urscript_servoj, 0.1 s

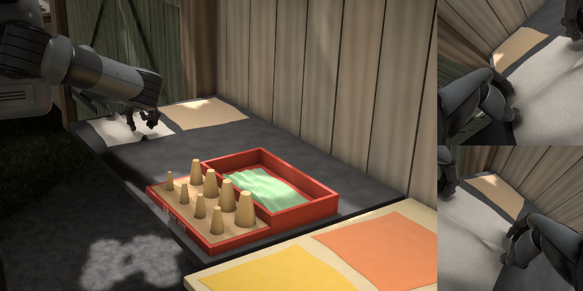R joints 68 0 -94 92 26 -84 104, 395 245 46, 1 1 -100, 98 21 2, 38, tips 17 20 124, 26 74 124, 6 74 124, -13 40 67. L joints -49 60 7 131 22 -42 46, 356 439 30, 1 1 -100, -98 -21 -1, 37, tips 17 -20 123, 26 -74 124, 6 -74 125, -13 -40 67. Torso joints 665. Base. Camera 113 -1460 722, 27 87 -40, 95 -30 0
servoj([1.1882, -0.0065, -1.6370, 1.5973, 0.4476, -1.4702, 1.8183]) # right
rq_move(155) # right
set_thumb([0.017, 0.020, 0.124]) # right
set_index([0.026, 0.074, 0.124]) # right
set_middle([0.006, 0.074, 0.124]) # right
set_ring([-0.013, 0.040, 0.067]) # right
servoj([-0.8595, 1.0468, 0.1274, 2.2806, 0.3856, -0.7286, 0.8038]) # left
rq_move(156) # left
set_thumb([0.017, -0.020, 0.123]) # left
set_index([0.026, -0.074, 0.124]) # left
set_middle([0.006, -0.074, 0.125]) # left
set_ring([-0.013, -0.040, 0.067]) # left
set_torso([0.665])
set_base([0.000, 0.000, 0.0000])

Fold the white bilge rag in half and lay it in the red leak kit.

servoj([1.1800, -0.0096, -1.6471, 1.5970, 0.4392, -1.4703, 1.8263]) # right
rq_move(154) # right
set_thumb([0.017, 0.019, 0.124]) # right
set_middle([0.006, 0.074, 0.125]) # right
set_ring([-0.013, 0.041, 0.067]) # right
servoj([-0.8690, 1.0475, 0.1293, 2.2838, 0.3925, -0.7278, 0.8009]) # left
rq_move(155) # left
set_middle([0.006, -0.073, 0.125]) # left
set_base([0.000, 0.000, 0.0002])
